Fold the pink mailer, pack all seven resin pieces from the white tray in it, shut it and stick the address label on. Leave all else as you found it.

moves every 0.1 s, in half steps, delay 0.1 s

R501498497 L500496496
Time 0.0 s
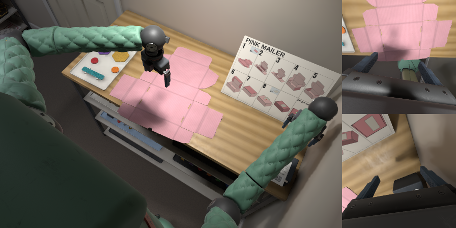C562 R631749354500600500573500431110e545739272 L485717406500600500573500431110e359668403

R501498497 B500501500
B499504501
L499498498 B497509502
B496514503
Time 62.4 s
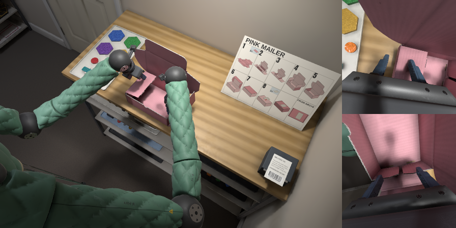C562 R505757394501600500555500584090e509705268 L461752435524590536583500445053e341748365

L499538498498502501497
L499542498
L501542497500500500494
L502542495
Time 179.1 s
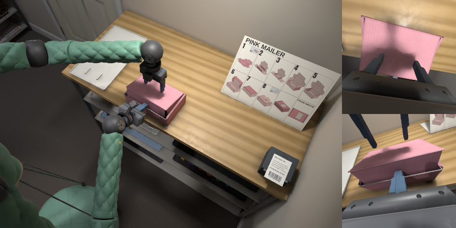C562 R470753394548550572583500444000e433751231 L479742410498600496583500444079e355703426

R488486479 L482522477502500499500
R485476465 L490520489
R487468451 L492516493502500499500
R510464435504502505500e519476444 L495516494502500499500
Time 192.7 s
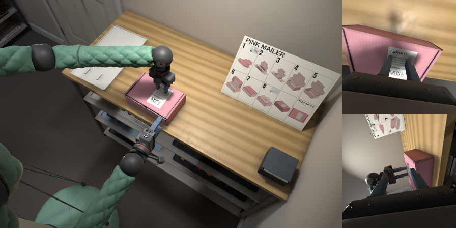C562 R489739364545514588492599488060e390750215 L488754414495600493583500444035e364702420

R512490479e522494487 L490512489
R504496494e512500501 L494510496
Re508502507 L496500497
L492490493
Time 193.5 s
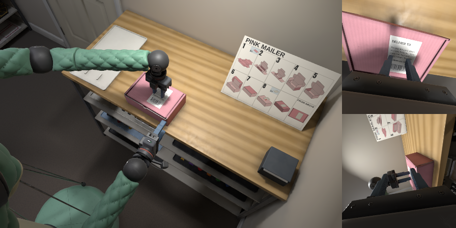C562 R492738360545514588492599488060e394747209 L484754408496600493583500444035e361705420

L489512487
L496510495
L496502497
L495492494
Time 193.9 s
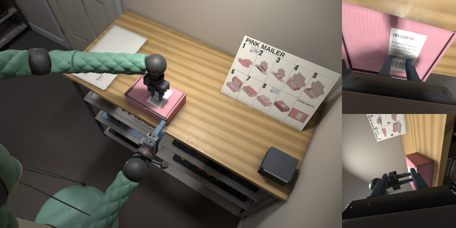C562 R492738360545514588492599488060e395747209 L482756406495600493583500444035e359707419

L488484486
L482484477
L479492470
L481506476
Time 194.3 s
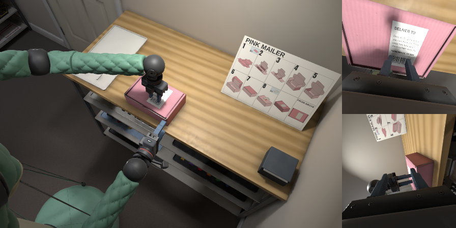C562 R492738360545514588492599488060e395747209 L480754403495600493583500444035e357708420

L488512486
L493512495
L497506499
L497504499
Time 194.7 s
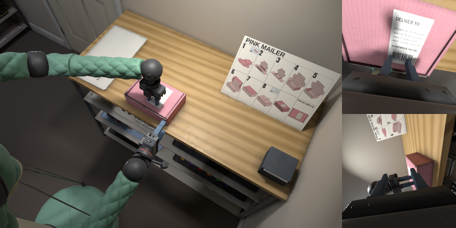C562 R492738359545514588492599488060e395747209 L478756400495600493583500444035e356711419

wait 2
L497496499
L494484501500500500505e506490508
L486462507502500499500
L475442517505500497514
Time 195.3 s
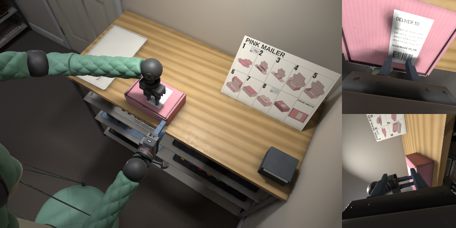C562 R492738360545514588492599488060e395747209 L478754400495600493583500444040e356710419

L454432529508500494500
L439430539510500493511
L419442549512500492500
L408458549512500492510e413488549
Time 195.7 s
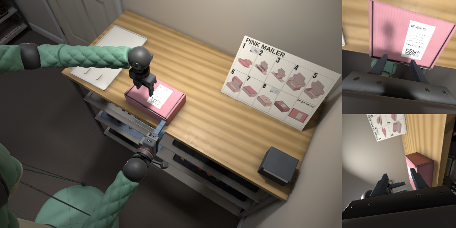C562 R492738360545514588492599488060e394747209 L468741407500600500583500444061e347707427

L400472551512500492500
L398478550513500491509
L400484547512500492500
L408486543511500495500
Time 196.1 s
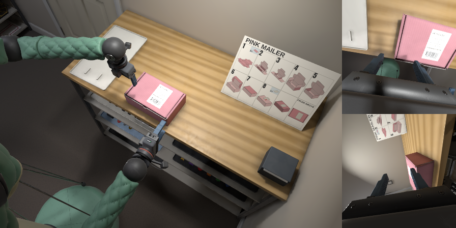C562 R492738360545514588492599488060e395747209 L447735418507599509583500444080e326706437

L432488533509500496500e430486521
L454492520505500497500
L479494508
hold
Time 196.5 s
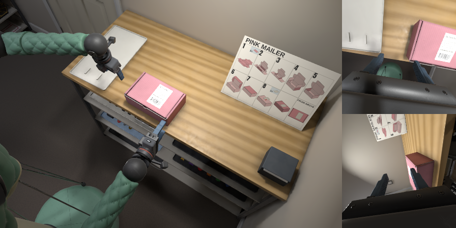C562 R492738360545514588492599488060e395747209 L434734424510598514583500444080e309704441

hold
hold
hold
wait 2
L496498497
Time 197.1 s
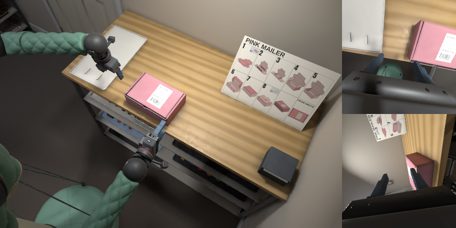C562 R492738360545514588492599488060e395747209 L434734424510599514583500444080e308704441

hold
hold
hold
hold
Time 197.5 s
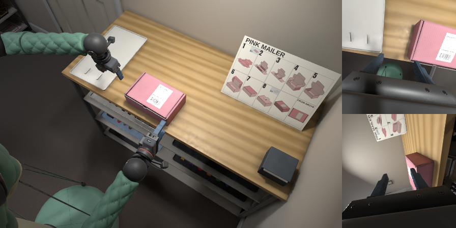C562 R492738360545514588492599488060e395747209 L434734424510599514583500444080e308704441

L497496499
hold
hold
hold
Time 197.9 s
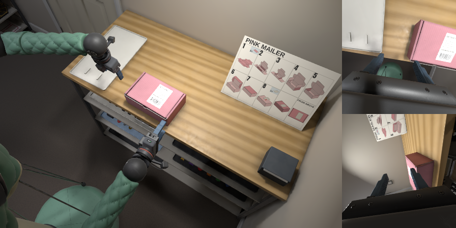C562 R492738360545514588492599488060e395747209 L434733424510599514583500444080e308704441

done
